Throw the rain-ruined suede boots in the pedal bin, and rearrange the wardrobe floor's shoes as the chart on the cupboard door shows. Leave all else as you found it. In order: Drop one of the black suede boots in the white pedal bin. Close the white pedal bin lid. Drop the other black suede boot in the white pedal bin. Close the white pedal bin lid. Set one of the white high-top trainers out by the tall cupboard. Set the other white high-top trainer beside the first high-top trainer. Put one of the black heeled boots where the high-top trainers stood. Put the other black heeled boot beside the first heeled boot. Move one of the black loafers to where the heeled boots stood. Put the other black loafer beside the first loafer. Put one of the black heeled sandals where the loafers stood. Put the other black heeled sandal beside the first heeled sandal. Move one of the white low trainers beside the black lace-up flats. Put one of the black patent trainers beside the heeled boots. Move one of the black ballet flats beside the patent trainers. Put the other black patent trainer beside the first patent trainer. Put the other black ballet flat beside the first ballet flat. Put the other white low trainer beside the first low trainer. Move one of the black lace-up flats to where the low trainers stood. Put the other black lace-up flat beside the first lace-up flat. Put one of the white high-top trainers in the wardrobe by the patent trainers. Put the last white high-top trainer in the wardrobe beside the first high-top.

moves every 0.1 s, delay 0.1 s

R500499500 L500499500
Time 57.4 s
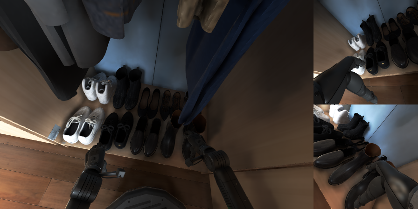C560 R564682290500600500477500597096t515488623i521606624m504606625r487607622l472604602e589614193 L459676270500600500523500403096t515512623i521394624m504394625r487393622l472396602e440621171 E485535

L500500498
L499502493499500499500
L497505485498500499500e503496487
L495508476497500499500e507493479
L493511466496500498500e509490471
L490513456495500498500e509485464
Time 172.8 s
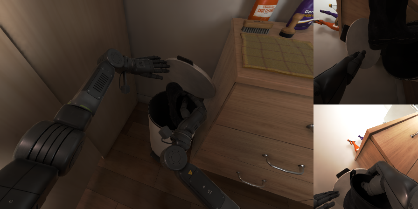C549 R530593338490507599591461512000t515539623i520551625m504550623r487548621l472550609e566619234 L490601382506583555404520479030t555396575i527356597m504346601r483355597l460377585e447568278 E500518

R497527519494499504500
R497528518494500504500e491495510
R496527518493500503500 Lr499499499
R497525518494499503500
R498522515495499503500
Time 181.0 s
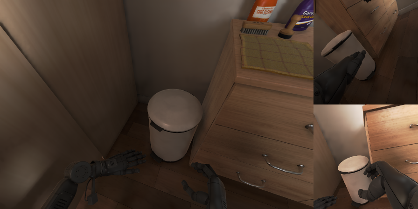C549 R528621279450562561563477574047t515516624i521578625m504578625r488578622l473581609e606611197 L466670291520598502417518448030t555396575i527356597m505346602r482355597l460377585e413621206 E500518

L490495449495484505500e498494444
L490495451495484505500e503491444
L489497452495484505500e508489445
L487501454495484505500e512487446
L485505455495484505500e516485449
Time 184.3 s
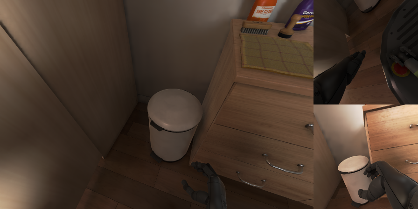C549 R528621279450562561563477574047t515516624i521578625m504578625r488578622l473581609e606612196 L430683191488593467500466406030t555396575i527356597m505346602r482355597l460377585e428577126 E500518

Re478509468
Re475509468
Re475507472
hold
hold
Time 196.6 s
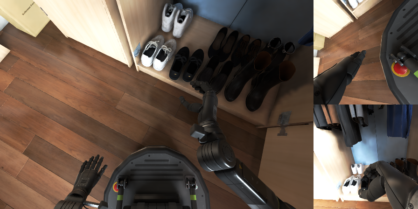C577 R528613288450562561563477574047t515516624i521578625m504578625r488578622l473581609e594608188 L430675199488594467500466406030t555396575i527356597m505346602r482355597l460377585e428569135 E500546

R513511511497506501500t500492500i500508500m500508500r500508500l500508500
R518516515496509501500t500487500i500513500m500513500r500513500l500512498
R521518517495511502500t500484500i500516500m500516500r500516500l500514496
R525521520494513503500t500482500i500514501m500517500r500517500l500513495e493506509
R529523522494514503500t501484499i500514499m500515500r500515500l500512494e493506512
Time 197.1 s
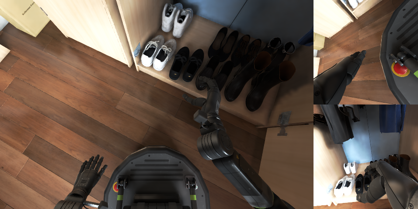C577 R537620295457564564573484566078t515500625i521594626m504594625r488594622l472595607e591609190 L430675199488594467500466406030t555396575i527356597m505346602r482355597l460377585e428569135 E500546

R532524523494515503500i500509499e490507512
R533524522493516503500l500503498e488508513
R533523520493517504500t500499500e487508514
R532521518494517505500e487507514
R532520516494517505500i500502499e488506514
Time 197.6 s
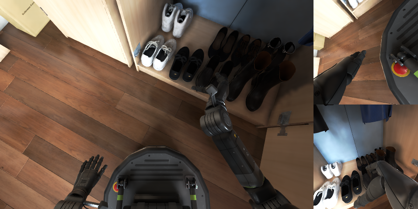C577 R555634307471570566590496543096t515488623i521604625m504606625r488606622l473601604e586613196 L430675199488594467500466406030t555396575i527356597m505346602r482355597l460377585e428569135 E500546

R532519514494517505500e488506515
R531518512495517505500e488505515
R530518511495517505500e489505515
R529516509495516505500
R527516507495516506500
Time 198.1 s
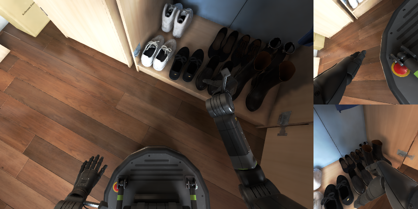C577 R572644314485574565599509513096t515488623i521602626m504606625r488606622l473601604e580616204 L430675199488593467500466406030t555396575i527356597m505346602r482355597l460377585e428569135 E500546

R526515506495517507500
R525515504495517507500
R524514503495516506500
R522514502495516507500e495500518
R519513500495516507500e502498519
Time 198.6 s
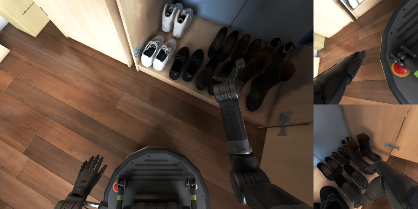C577 R586653316494579561596521482096t515488623i521602626m504606625r488606622l473601604e574618212 L430675199488593467500466406030t555396575i527356597m505346602r482355597l460377585e428569135 E500546

R518513499495516507500e506497518
R517513498495516508500e502498517
R514513497495516508500e496499516
R511512496495515508500e494499515
R510511496495514508500e500497515
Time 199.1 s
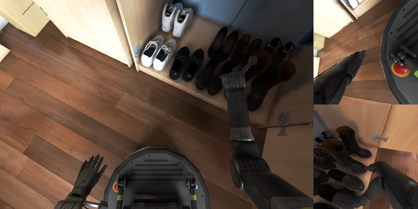C577 R594661315500584555583531453096t515488623i521602626m504606625r488606622l473601604e574617222 L430675199488593467500466406030t555396575i527356597m505346602r482355597l460377585e428569134 E500546

R508509496496513507500e506496513
R507508497497511505500e505496511
R505507497497509505500
R505505497497507504500
R502502498499504502500
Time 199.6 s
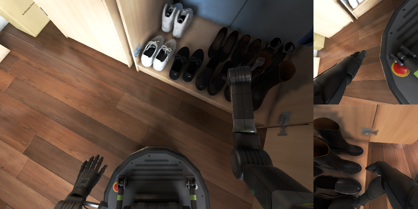C577 R598667313501587549567536435096t515488623i521602626m504606625r488606622l473601604e575615228 L430675199488593467500466406030t555396575i527356597m505346602r482355597l460377585e428569134 E500546

hold
R500499500500500500500
hold
hold
hold
B505500502
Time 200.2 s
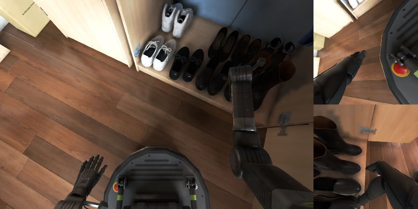C577 R599667313501588548565536433096t515488623i521602626m504606625r488606622l473601604e574615229 L430675199488593467500466406030t555396575i527356597m505346602r482355597l460377585e428569134 E500546

B513499505
B523498508
B532497512
B541497515
B549496518
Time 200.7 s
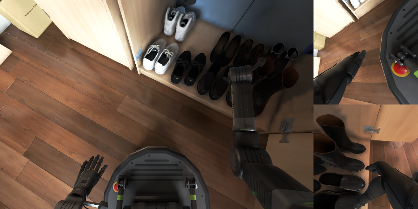C577 R599667314501588548565536433096t515488623i521602626m504606625r488606622l473601604e574615230 L430675199488594467500467406030t555396575i527356597m505346602r482355597l460377585e428569135 E500546

B555496520
B560496522
B565496524
B568495526
B570495526
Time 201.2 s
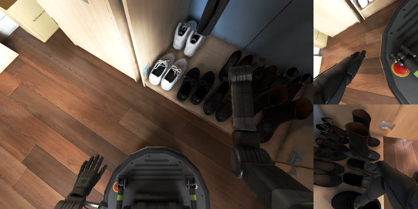C577 R599667313501588548565536433096t515488623i521602626m504606625r488606622l473601604e574615230 L430675199488594467500466406030t555396575i527356597m505346602r482355597l460377585e428569135 E500546

B570495526
B569496526
B567496525
B564496523
B558495522
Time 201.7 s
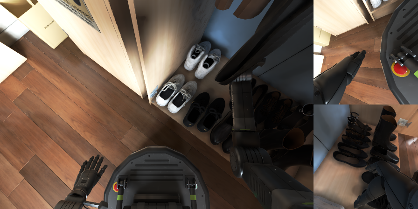C577 R599667313501588548565536433096t515488623i521602626m504606625r488606622l473601604e574615229 L430675199488593467500466406030t555396575i527356597m505346602r482355597l460377585e428569134 E500546

B553496520
B545497517
B537497513
B528497510
B519498507
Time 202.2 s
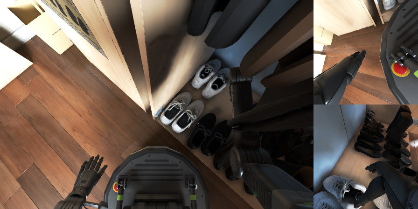C577 R599667313501588548565536433096t515488623i521602626m504606625r488606622l473601604e575615228 L430675198488593466500466406030t555396575i527356597m505346602r482355597l460377585e428569134 E500546

B510499504
R500498499
hold
hold
hold
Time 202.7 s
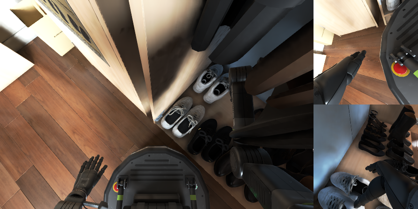C577 R599667313501588548565536433096t515488623i521602626m504606625r488606622l473601604e575615229 L430675199488594467500466406030t555396575i527356597m505346602r482355597l460377585e428569134 E500546

hold
hold
R500500500
R498504501
R497509503
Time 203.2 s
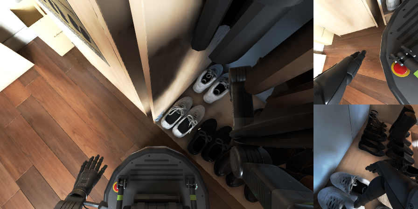C577 R599668313501588548565536433096t515488623i521602626m504606625r488606622l473601604e574615229 L430675199488593467500466406030t555396575i527356597m505346602r482355597l460377585e428569135 E500546

R496510504500499500500
R497508503
R497509503
R497510503
R497506503
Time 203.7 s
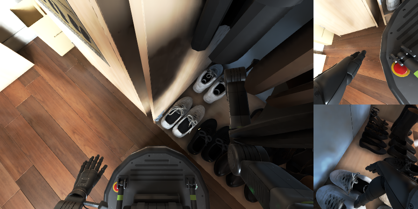C577 R597674315501588548566536434096t515488623i521602626m504606625r488606622l473601604e573615231 L430675199488593467500466406030t555396575i527356597m505346602r482355597l460377585e428569135 E500546

R499501501
hold
hold
R498502501
R497506504500499500500
R497510505
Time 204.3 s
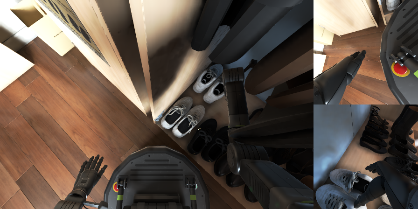C577 R596675316501588548566536434096t515488623i521602626m504606625r488606622l473601604e572615232 L430675199488593467500466406030t555396575i527356597m505346602r482355597l460377585e428569135 E500546

R498513505
R499518505
R501521504
R502521503
R501520502
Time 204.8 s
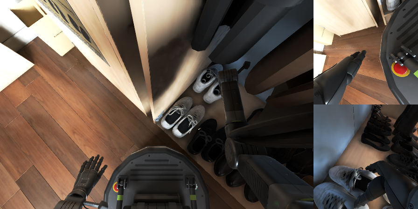C577 R596684319500588548566536434096t516488623i521602626m504606625r488606622l473601604e570613237 L430675199488593467500466406030t555396575i527356597m505346602r482355597l460377585e428569135 E500546

R501519500
R501519500t498503501i500502499m500498500r500498500l499497502
R499515499m500495500r500495500l499495503
hold
R497509498m500495500r500497499l500501500
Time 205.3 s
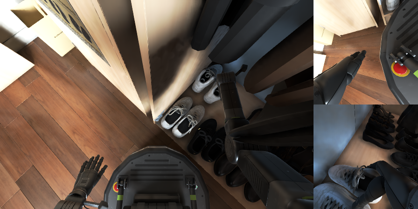C576 R597690321500587550566538435096t519483621i521602625m504604625r488604622l472599605e571612241 L430676199488594467500466406030t555396575i527356597m505346602r482355597l460377585e428570135 E500546

Rm500495500r500497499l500501500
Rm500495500r500496500
Rt496512504i500498501m500499500
Rt497529506i499490502m500495500
Rt497544505i499481503m500490500r500495501
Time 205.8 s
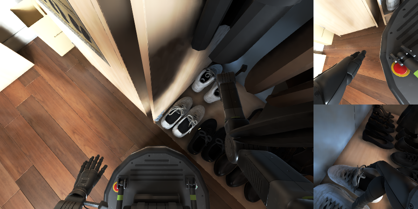C577 R597691320500587549566537435096t519483622i521602626m504599625r488599621l472599605e570612241 L430675199488594467500466406030t555396575i527356597m505346602r482355597l460377585e428569135 E500546

Rt497546503i499479503m500486500r500492501
Rm500485500r500491501
Ri500480503
R498506498i500480503m501485500r500491501
Rt496533500i500480503
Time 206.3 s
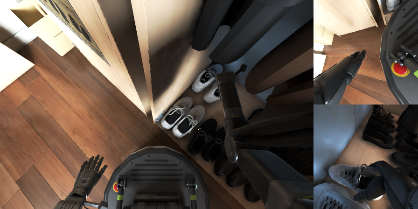C577 R597691320500587549566537435083t520500626i521598626m503598625r487598622l472599605e570612241 L430675199488594467500466406030t555396575i527356597m505346602r482355597l460377585e428569135 E500546

hold
hold
hold
Rt495531500i500480502
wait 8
Rt494530500r501492500
hold
hold
hold
R498503496498499499500
R498499494497499499500
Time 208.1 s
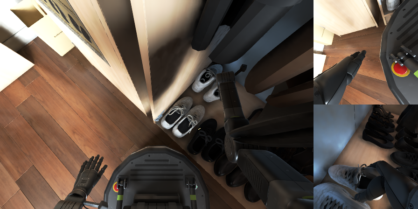C577 R597691320500587549566537434080t519501626i521596627m504597626r488596622l472599605e570612241 L430675199488594467500466406030t555396575i527356597m505346602r482355597l460377585e428569135 E500546

R498489492
R499477492e505505485
R501464494e507504483
R502457495t500529500m500485499r501488501l500501499e507502485
R501453495e506501489
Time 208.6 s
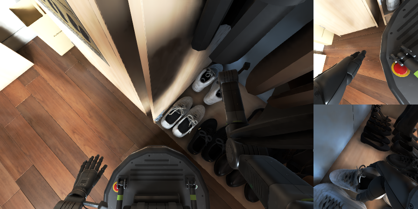C577 R596682316499589546566535434079t514503626i521596627m504597626r487598621l472600605e571614235 L430674198488594467500466406030t555396575i527356597m505346602r482355597l460377585e428569134 E500546

R500453496t502528500l499502499
R501459498i499483502m501486500r501489501l500498502
R501469498t503528501
R500483498l501500500
R500493499t502529500i499482502m501485499r501488501l500499501
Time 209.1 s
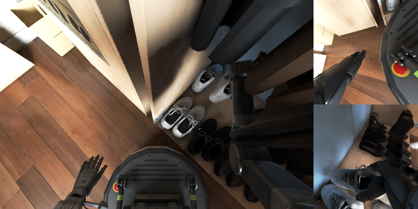C577 R596661315500589546567535434079t516502626i521596627m503597626r487598622l472599605e574614232 L430675199488594467500466406030t555396575i527356597m505346602r482355597l460377585e428569134 E500546

hold
Rt501529500i499481502l499500500
R500499498501499499500
R501502490501496500500i499482502m501486499r502490501l501500500
R503506480500493501500
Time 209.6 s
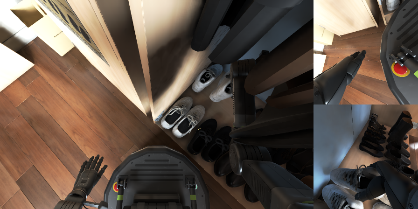C577 R596660315500588547567535434079t519503626i521596627m503597626r486598622l471599605e574614231 L430675199488594467500466406030t555396575i527356597m505346602r482355597l460377585e428569134 E500546

R505507471499491501500
R505507466500489501500i499481502m501485499r502489501e516503460
R505507460500486502500e519500452
R503506455499483502500e519496447
R502503453499482501500e519491445
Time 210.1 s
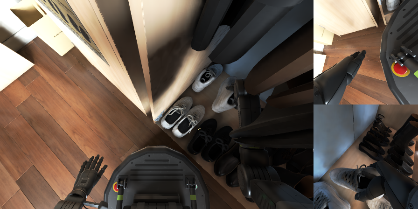C577 R598664299489589545577536447079t519503626i521596627m503597626r487598622l472599605e580616213 L430675199488593467500466406030t555396575i527356597m505346602r482355597l460377585e428569134 E500546

R500499454500481501500t499528500l499499501e520486446
R498495456500481502500e520482448
R495491458500481502500e519478452
R493488460500481501500i500481502l500498501e518475455
R489486462500481501500e518472459
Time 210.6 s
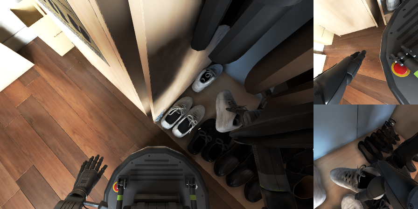C577 R597664276472589537589538476079t519503626i520596627m503597626r487598622l471598606e591608185 L430675199488593467500466406030t555396575i527356597m505346602r482355597l460377585e428569135 E500546

R487484464499481501500e517470463
R485483466499481501500e516468467
R484484468500481502500e515467470
R483486471500482501500e514469474
R481489473500481500500
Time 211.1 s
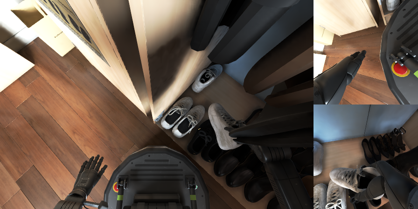C576 R590657257459588524591540508079t519503626i521596627m503597626r487598622l472598606e600592166 L430675199488594467500466406030t555396575i527356597m505346602r482355597l460377585e428569135 E500546

R480492475500481500500
R480496476501481500500
R480498477501481499500
R480499478501481498500
R480499478501482497500e505481492
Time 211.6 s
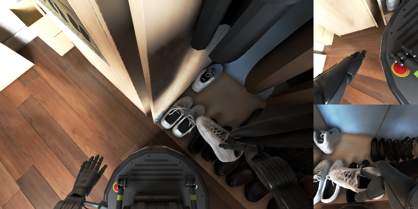C577 R579654242454589509583539540079t519503626i521596627m503597626r487598622l472598606e604578156 L430675199488594467500466406030t555396575i527356597m505346602r482355597l460377585e428569135 E500546

R481499479502482497500
R482498480502483497500
R485497482502485498500
R487497485502487498500t498528500i499481502r502489501l499498501
R489497488502489498500
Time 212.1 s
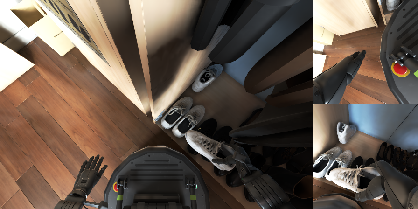C577 R569654231459591497568533565079t519503626i521596627m503597626r487598622l472598606e605569151 L430675199488594467500466406030t555396575i527356597m505346602r482355597l460377585e428569135 E500546

R491497490501491499500
R495497494
R498498498500498500500
hold
hold
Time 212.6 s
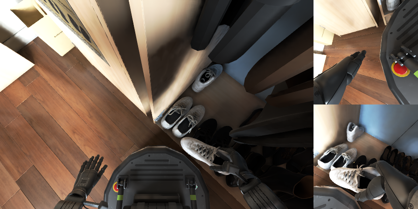C577 R566653226461592494559530575079t519503626i521596627m503597626r487597622l471598606e606566150 L430675199488594467500467406030t555396575i527356597m505346602r482355597l460377585e428569135 E500546

hold
hold
R500499501
hold
R500499501
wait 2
